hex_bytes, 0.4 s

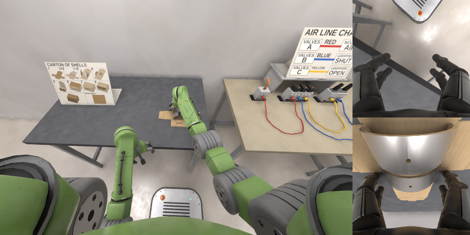R 27 681 582, 1 92 39, -100 0 4, 126, tips 18 -75 146, 18 75 146, -18 74 146, -18 -74 147. L -192 675 228, 2 100 8, -84 6 -54, 89, tips 18 53 147, 18 -52 146, -18 -53 147, -18 53 147. Base. Head 2 54. Camera 700, 0 81 59, 100 0 0

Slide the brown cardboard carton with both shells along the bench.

95480976F8008008000008008008008008008008008008008008008007FB7FD8038008008004B4800800800800800800800800800800800800800800800800800
